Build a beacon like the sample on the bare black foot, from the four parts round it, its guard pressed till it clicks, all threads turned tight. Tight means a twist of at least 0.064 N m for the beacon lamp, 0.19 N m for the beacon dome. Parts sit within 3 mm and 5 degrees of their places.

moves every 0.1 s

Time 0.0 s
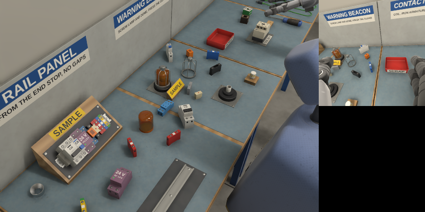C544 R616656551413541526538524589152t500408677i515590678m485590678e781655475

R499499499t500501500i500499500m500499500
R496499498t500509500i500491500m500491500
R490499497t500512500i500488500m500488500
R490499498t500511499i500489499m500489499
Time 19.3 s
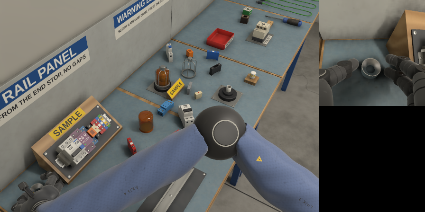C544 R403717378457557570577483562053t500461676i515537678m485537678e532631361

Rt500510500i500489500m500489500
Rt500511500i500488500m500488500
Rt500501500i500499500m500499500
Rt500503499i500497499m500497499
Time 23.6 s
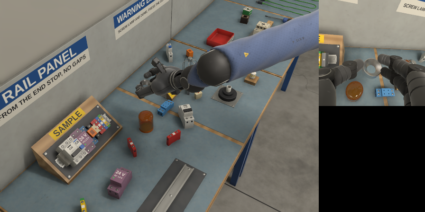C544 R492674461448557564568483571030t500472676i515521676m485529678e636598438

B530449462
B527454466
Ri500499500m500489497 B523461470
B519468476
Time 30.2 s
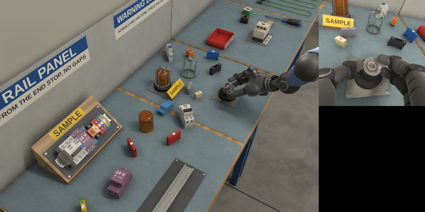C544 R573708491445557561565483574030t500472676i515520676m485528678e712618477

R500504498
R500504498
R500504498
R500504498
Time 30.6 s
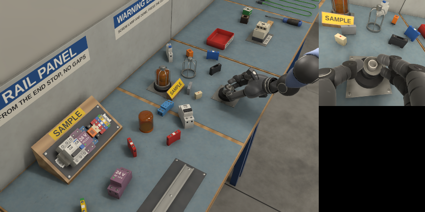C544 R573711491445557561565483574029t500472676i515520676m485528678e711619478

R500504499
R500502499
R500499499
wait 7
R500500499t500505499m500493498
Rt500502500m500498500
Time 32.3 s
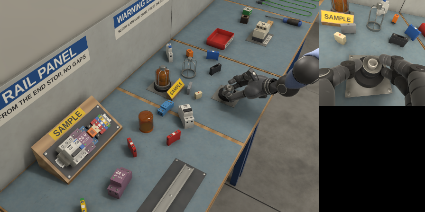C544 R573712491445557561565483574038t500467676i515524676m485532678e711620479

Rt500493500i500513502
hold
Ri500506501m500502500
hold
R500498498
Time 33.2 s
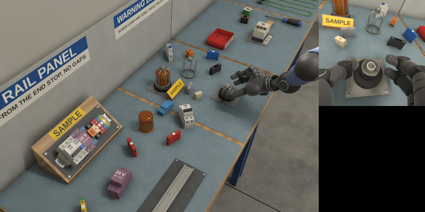C544 R573707491446557561565482574053t500461676i515537678m485537678e713618477

R503469505490500492500t500504500i500496500m500496500e516488487
R509473510488500489500t500505500i500495500
R514478514487500488500t500505500i500495500m500496500
R518484518487500488500t500505500i500495500m500496500
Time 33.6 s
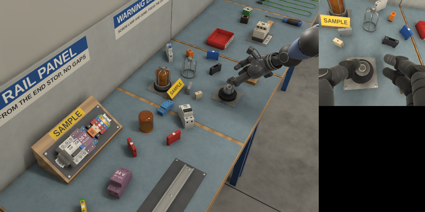C544 R577697494454572552563485576046t500465677i515534678m485534678e719613472

R520488520487499489500t500504500i500496500m500496500
R521492520487500489500t500501500i500499500m500501500
R521495521487500488500t500503500i500498500m500498500e496497498
R520498520487500487500t500501500m500498500
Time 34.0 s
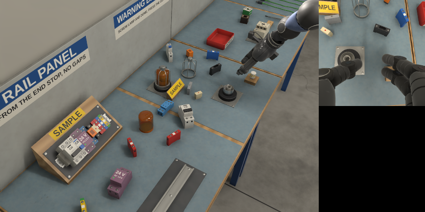C544 R587693504469589533560491579039t500469676i515530678m485531678e721613471

R521500520488500487500t500503500m500498500
R521504520488500488500t500500501m500498500e481493501
R520508520488500488500t500499500e475484495
R517513517488500488500t500499500e468485497
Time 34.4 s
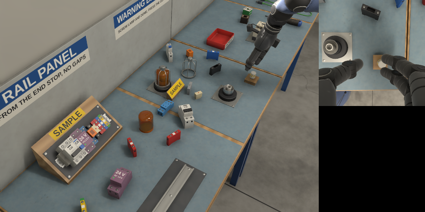C544 R597695512486598514559497581036t500470677i515528678m485529678e714609470

R513517513489500488500e464488499
R507518508492500491500e468490499
R503515502495500494500e477495500
R501508499
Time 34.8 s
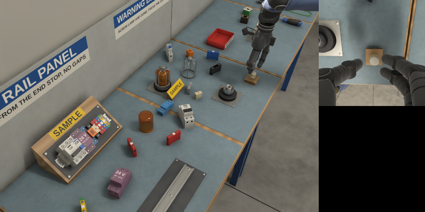C544 R601703516499600500559500581036t500470677i515528678m485528678e701604469

hold
hold
hold
hold
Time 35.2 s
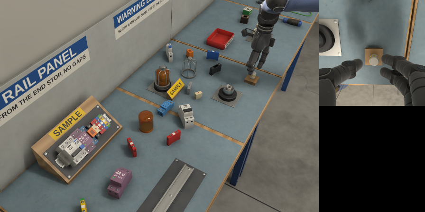C544 R601704516500600500559500581036t500470677i515528678m485528678e700604469

hold
R499498498
hold
hold
hold
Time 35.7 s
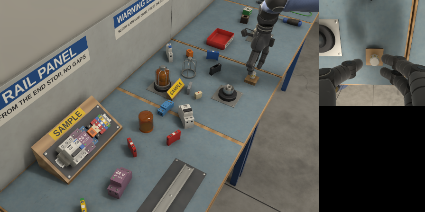C544 R601703516500600500559500581036t500470677i515528678m485528678e700604469

R502507499
R504516500t500504500i500496500m500497500
R503519500t500512500i500489500m500489500
R501517499t500512500i500489500
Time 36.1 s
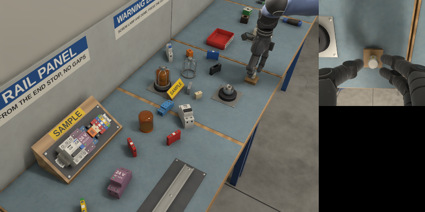C544 R602709516500600500559500581028t500474677i515525678m485525678e701607471

R500509498t500511500i500488500m500489500
Ri500495500m500496500
Rt500502499i500499500m500500499
Rt500507496i500496497m500497498
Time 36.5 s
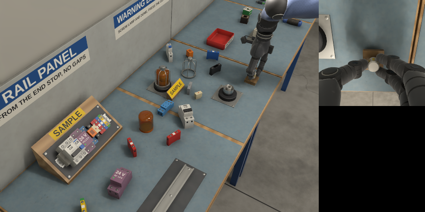C544 R602712516500600500559500581015t500481678i515518679m485519678e702608472

Rt500511495i500493496m500493497
Rt500508496i500494497m500494498
R499493499t500507497
R499482499
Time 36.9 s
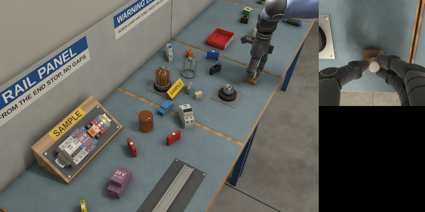C544 R602711516500600500559500581013t500483676i515518678m485519677e702608472

R498470497500497500500t500507498
R495459494500493500500
R487457489500491499500e484478483
R477462481500490499500e477478483
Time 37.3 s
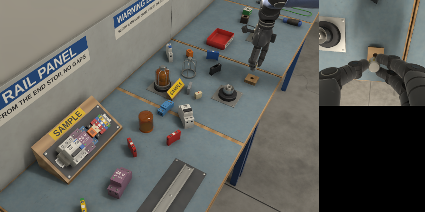C544 R599696514499600500552500586013t500483676i515518678m485519677e699600466

R469472474500489499500i500493498m500493498e475483487
R464483470500489500500e474489491
R462493468500489500500m500494498
R462501468500489500500t500508497m500494498
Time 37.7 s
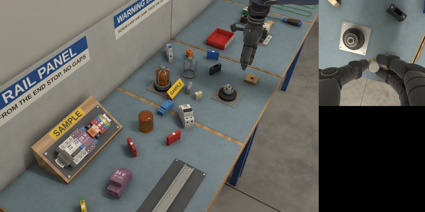C544 R587689504500600500539500592013t500483676i515518678m485518677e687594461

R465506470500490501500t500509497m500493498
R472513475500491501500t500509496i500492497
R482518483499493501500t500510496i500491497m500492497
R490520491499496500500
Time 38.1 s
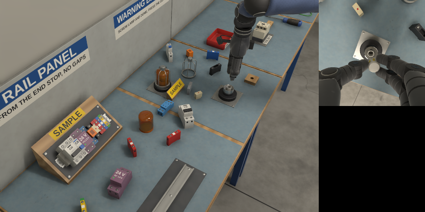C544 R573694492500600500524500597012t500483676i515518678m485518678e679595462

R497514497500498501500
R499506498500499501500
hold
hold
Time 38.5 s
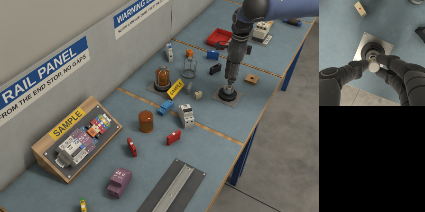C544 R572698491500600500522500598012t500483676i515517678m485518677e679597464

hold
R500500499
R500501498
R500502498
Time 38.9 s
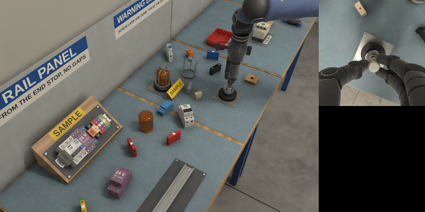C544 R572699491500600500522500598012t500483676i515517678m485518677e679598464

R500503498
R500504498
R499504499
R499504499
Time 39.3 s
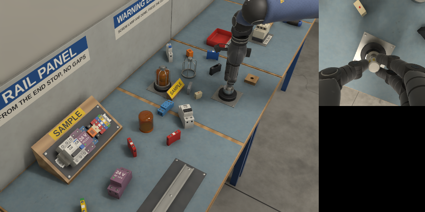C544 R572701491500600500522500598012t500483676i515517678m485518677e679599465

R500504498
R500504498
R500504498
R500499499
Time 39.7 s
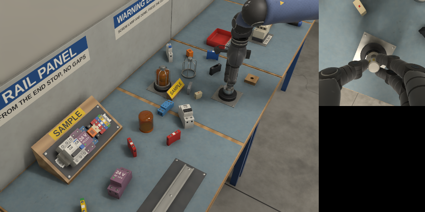C544 R572703491500600500522500598012t500483676i515517678m485517677e679599466

hold
hold
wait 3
R499499499500521500500
R499499499500541499500
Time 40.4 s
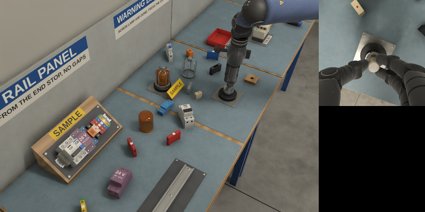C544 R571703491500600500534500594012t500483676i515517678m485517677e679600467

R499499500499548499500
R499499500500549500500e500512511
R499499500500549500500
R499499500500550499500
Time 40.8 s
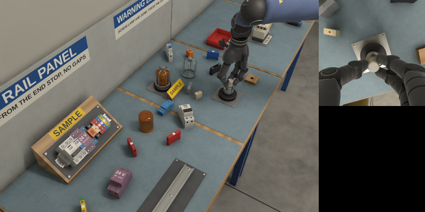C544 R571703492500600500583500555012t500482676i515517677m485517677e679605471

R499499500499550499500e498512509
R500499500500549500500
R500499500500547500500
R500499500499545499500e499510508
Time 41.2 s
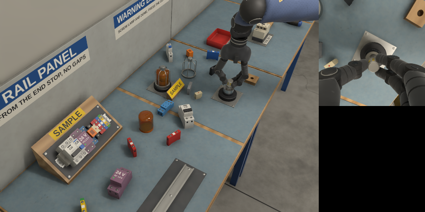C544 R571703492499600500597501475012t500482676i515517677m485517677e679610475

R500499500499543499500e498498498
R500499499500542499500e499495496
R501499499500543500500
R501499499500543500500e501508507
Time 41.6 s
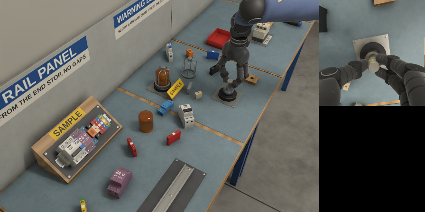C544 R571703493500600500562500421012t500483676i515517677m485517677e680610475

R501499499500543499500e500503502
R501499499500544499500e499496497
R501499499499546500500e501500500
R501499498499547500500
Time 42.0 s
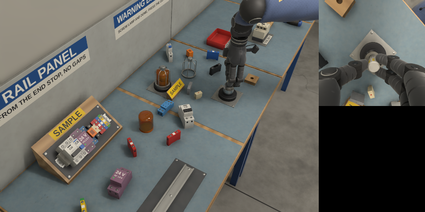C544 R572703493500600500499500400012t500483676i515517678m485517677e680610475

R501499498500546500500e501501501
R501499498500544499500e500495496
R500499497500544499500
R501499498499545500500e501509507
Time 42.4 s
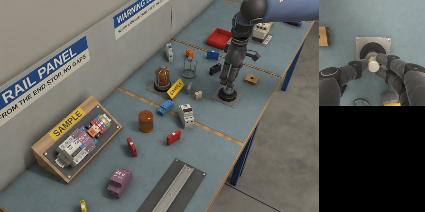C544 R572703493500600501436501423012t500482676i515517678m485517677e680610475

R501499498499545500500e502502502
R500499497500544500500e500496497
R500499497500543499500
R500499497500543500500e500507505
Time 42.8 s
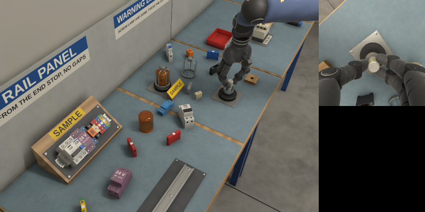C544 R573703492500600500402500480012t500483676i515517678m485517677e681610475

R499499498500543500500e500501501
R499499497500542500500e499496497
R499499497499543500500e499500500
R499499498499544500500
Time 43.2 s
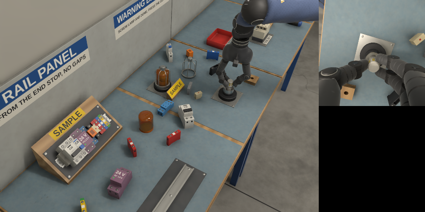C544 R573703492500600500410500543012t500483676i515517678m485517677e681609475

R499499498500545500500e499511508
R499499498500543499500t500506498i500495498m500496499e498505504
R499499498500534499500t500501500i500499500m500499500e498496497
R499499498500522500500t500499500i500501500m500501500
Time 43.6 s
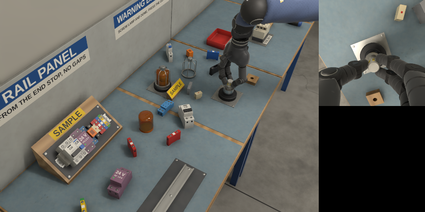C544 R572703491500600500451500587013t500482676i515517678m485518677e680610475

R500499498500508500500t500498500i500503500m500503500
R500500499500492500500t500496500i500504500m500503500
R500499500500471500500t500494500i500505500m500505500
R501498500500457501500t500495500i500505500m500505500
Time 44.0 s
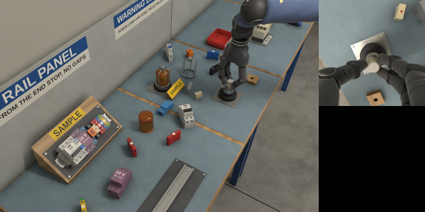C544 R572704492500600500441500581021t500478677i515521678m485521677e680610475

R501498499501452501500i500503500m500502500e501493495
R501499499501452500500i500501500m500501501
R499498500501452500500t500499500e498491493
R500499501500452501500
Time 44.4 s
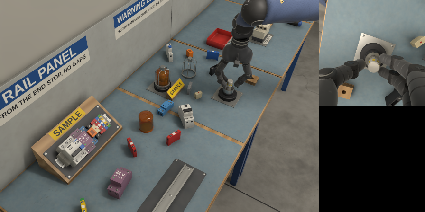C544 R573703492500600500402500522027t500475677i515524678m485524678e680606472

R500498500500452501500e499491492
R500499500501452500500
R498498499501452500500
R498499500501452500500e496491491
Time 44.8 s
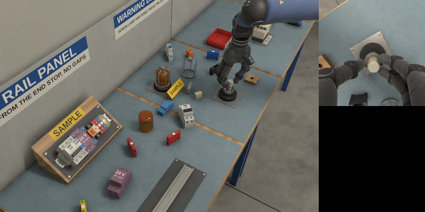C544 R573703492500600500413500451027t500474677i515524678m485524678e679602468

R499498500501452501500
R499498499500452501500e497489490
R499498499500451500500
R498498499501451500500
